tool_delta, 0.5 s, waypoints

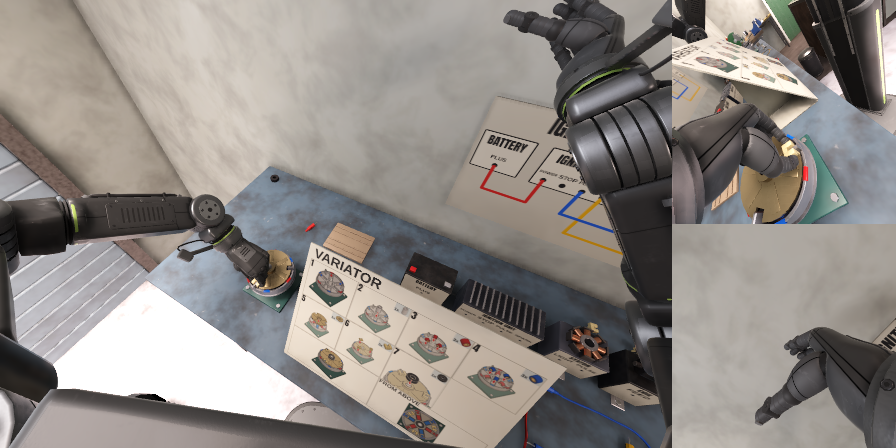R 239 87 386, -51 -17 84, 86 -4 51, 81, tips 13 -10 103, 18 89 104, 3 90 105, -11 90 102, -24 88 86. L -188 582 286, 2 100 -5, -88 5 47, 8, tips 12 -24 104, 13 -51 105, 5 -38 53, -9 -36 47, -19 -35 43. Base. Camera 675, 0 78 62, 100 0 0

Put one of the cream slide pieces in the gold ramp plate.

R500500500500500500500 L500500502500500500503t500503500i500497500m500500500r500500500l500500500 B500500500
